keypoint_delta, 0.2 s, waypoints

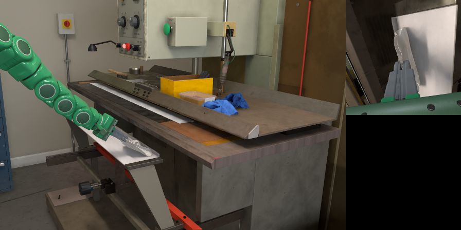R -198 453 1345, 68 59 43, -50 80 -32, 2. Camera 1295, 0 25 97, 100 -1 0

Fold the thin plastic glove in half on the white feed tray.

R517498516502495503498502501
